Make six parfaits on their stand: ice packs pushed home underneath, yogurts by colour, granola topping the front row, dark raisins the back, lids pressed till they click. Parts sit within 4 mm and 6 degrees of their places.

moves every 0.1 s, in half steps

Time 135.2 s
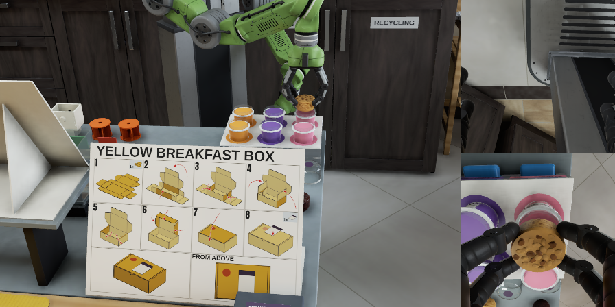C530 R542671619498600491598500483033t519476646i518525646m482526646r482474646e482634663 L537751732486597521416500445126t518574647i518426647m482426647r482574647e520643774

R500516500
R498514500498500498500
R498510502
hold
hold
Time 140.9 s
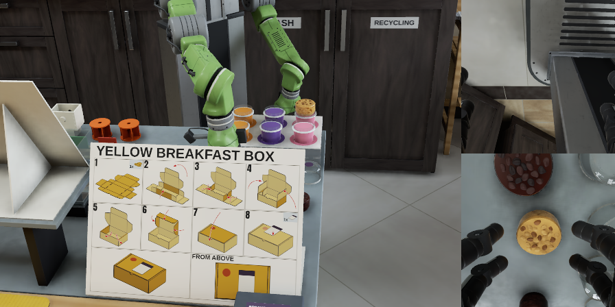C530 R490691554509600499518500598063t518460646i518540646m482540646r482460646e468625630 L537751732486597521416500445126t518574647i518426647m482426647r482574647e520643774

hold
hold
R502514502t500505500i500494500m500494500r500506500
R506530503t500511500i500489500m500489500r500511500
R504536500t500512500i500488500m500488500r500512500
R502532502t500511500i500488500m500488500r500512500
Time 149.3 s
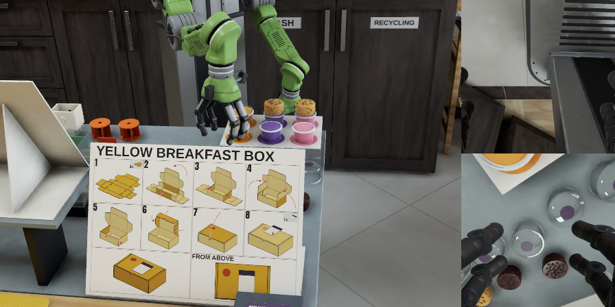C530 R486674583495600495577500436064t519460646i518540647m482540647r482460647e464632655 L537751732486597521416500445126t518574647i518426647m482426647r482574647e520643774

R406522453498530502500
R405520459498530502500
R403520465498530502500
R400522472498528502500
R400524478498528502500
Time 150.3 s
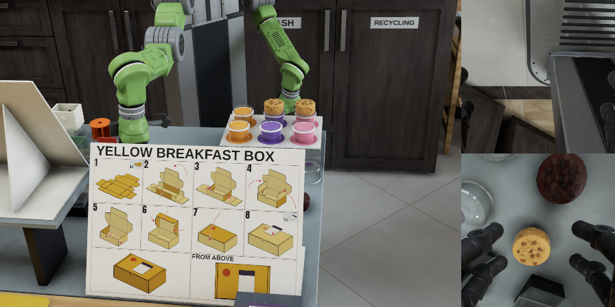C530 R431688565492600498529500404064t519460646i518540647m482540647r482460647e450636642 L537751732486597521417500445126t518574647i518426647m482426647r482574647e520643774

R443520503500516502500
R472510501500508502500
hold
R502498502
hold
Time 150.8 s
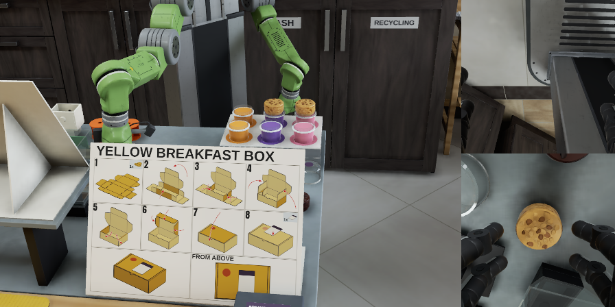C530 R423692565492600499522500402064t519460646i518540647m482540647r482460647e447636640 L537751732486597521417500445126t518574647i518426647m482426647r482574647e520643774

hold
hold
hold
R502496500
hold
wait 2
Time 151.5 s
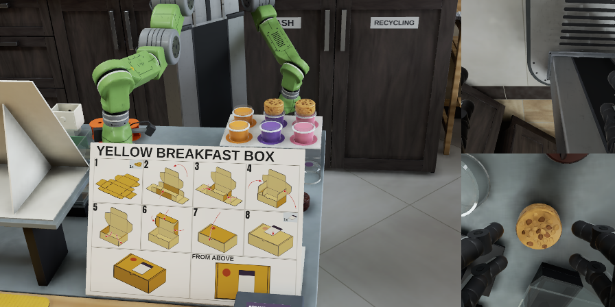C530 R423691565491600498522500402064t519460646i518540647m482540647r482460647e447636641 L537751732486597521416500445126t518574647i518426647m482426647r482574647e520643774

R506514503t500506500i500494500m500494500r500505500
R508530501t500511500i500489500m500489500r500511500
R506536501t500512500i500488500m500488500r500512500
R504532502t500512500i500488500m500488500r500512500
R502520502t500512500i500487499m500487499r500513499
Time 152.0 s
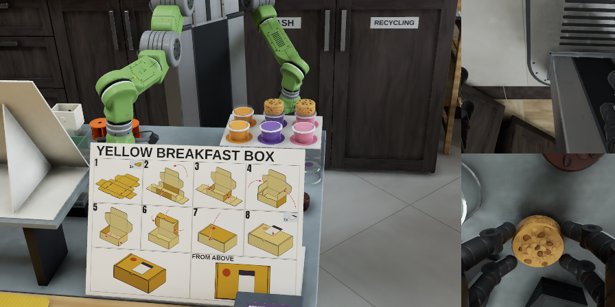C530 R424698565492600499522501402041t519472647i518529647m482529647r482470647e448639641 L537751732486597521416500445126t518574647i518426647m482426647r482574647e520643774

Rt500502500i500496499m500496499r500504499
R502500502t499505498i500491497m500490497r500509497
Rt499509496i500485495m500484494r500515495
Rt500510496i500485495m500483494r500516495
hold
Rm500485495
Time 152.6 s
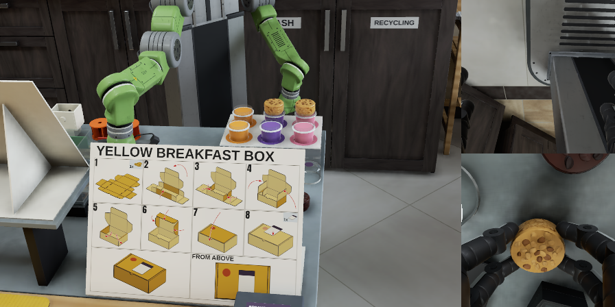C530 R424699565491600499522500402034t519475646i518524646m482525646r482474646e448639641 L537751732486597521416500445126t518574647i518426647m482426647r482574647e520643774

hold
R502494500
R516474496500496500500
R535452489500490500500
R558438483500484500500
R580436478500480500500
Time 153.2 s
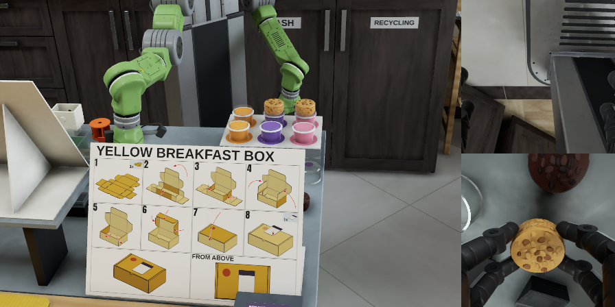C530 R432691563492600498528500404034t519475646i518524646m482525646r482474646e450637640 L537751732486597521417500445126t518574647i518426647m482426647r482574647e520643774

R593440477500476500500
R599448477500474500500
R604456482500472500500
R608460488500472500500
R606466500500472498500
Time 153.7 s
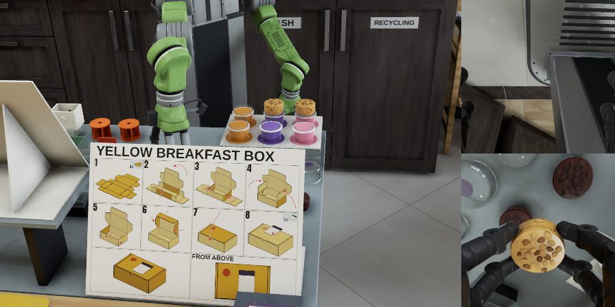C530 R459677558491600495551500414034t519475646i518524646m482525646r482474646e460631636 L537751732486597521416500445126t518574647i518426647m482426647r482574647e520643774

R608470510500472498500
R606474524500470498500e535484511 Le500500498
R603476538502470498500
R593478555500472500500
R582482572500472500500
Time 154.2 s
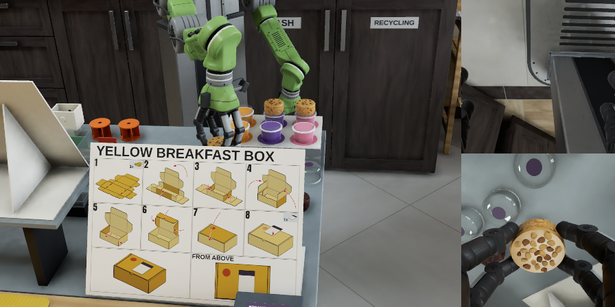C530 R487670566493600493572500431033t519475646i518524646m482525646r482474646e469629641 L537751732486597521416500445126t518574647i518426647m482426647r482574647e520643774

R568486589500470498500
R553488599502470498500
R538490606502470500500
R528492609502472500500
R517498612502472500500
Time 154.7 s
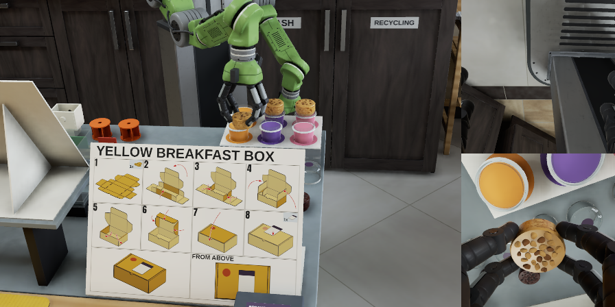C530 R500667593495599491589500454033t519475646i518524646m482525646r482474646e467631661 L537751732486597521416500445126t518574647i518426647m482426647r482574647e520643774

R509502613502470500500
R501506613502470500500
R498508608504472500500e447498575
R493512590504478500500e452498560
R494512566502484500500e462500543
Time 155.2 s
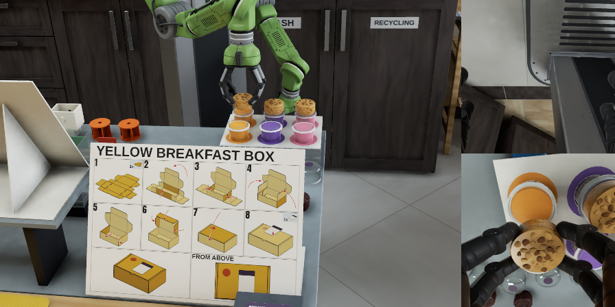C530 R501668620498600490597500477033t519475646i518524646m482525646r482474646e454632682 L537751732486597521416500445126t518574647i518426647m482426647r482574647e520643773

R495510536502490500500
hold
hold
hold
hold
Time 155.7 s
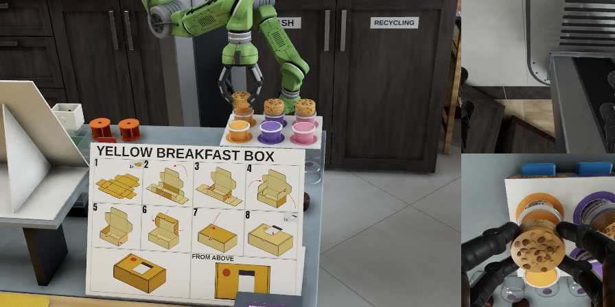C530 R500670626498600491598500483033t519475646i518524646m482525646r482474646e451632685 L537751732486597521416500445126t518574647i518426647m482426647r482574647e520643774

hold
hold
R500502500
hold
R500500500
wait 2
R502506500
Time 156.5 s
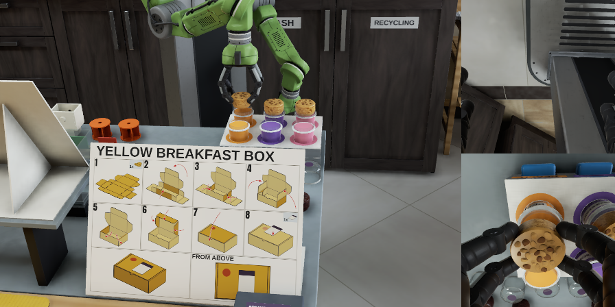C530 R500670627498600491598500483033t519475646i518524646m482525646r482474646e451632685 L537751732486597521416500445126t518574647i518426647m482426647r482574647e520643774

R506514499
R504520498
R502522498
R500514500
hold
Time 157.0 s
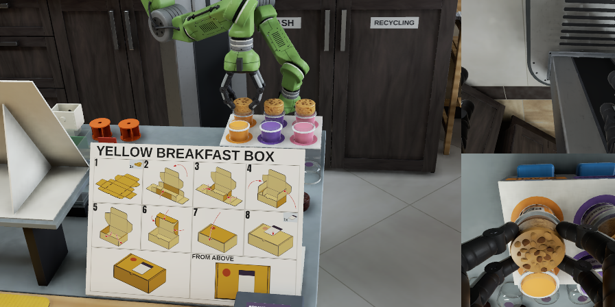C530 R501675626498600491598500483033t519475646i518524646m482525646r482474646e451635684 L537751732486597521416500445126t518574647i518426647m482426647r482574647e520643774

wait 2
R500500500t499505499i500493498m500492498r500508498
R500502500t500501500i500499500m500499500r500501500
Rt500499500i500501500m500501500r500499500
Rt500498500i500501500m500501500r500498500
Rt500498500i500502500m500502500r500498500
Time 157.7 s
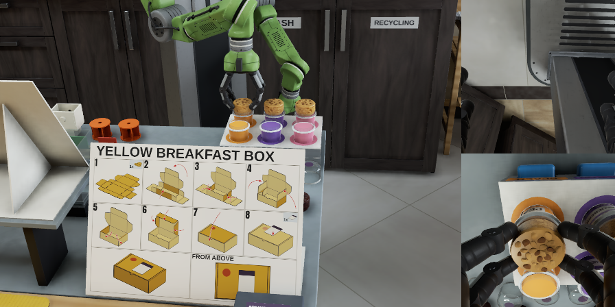C530 R501675626498600491598500483037t519473646i518526646m482527647r482472647e451635685 L537751732486597521416500445126t518574647i518426647m482426647r482574647e520643774

Rt500497500i500502500m500502500r500498500
Rt500492500i500510500m500508500r500492500
Rt500489500i500512500m500511500r500489500
Rt499491500i500510500
Rm500506500
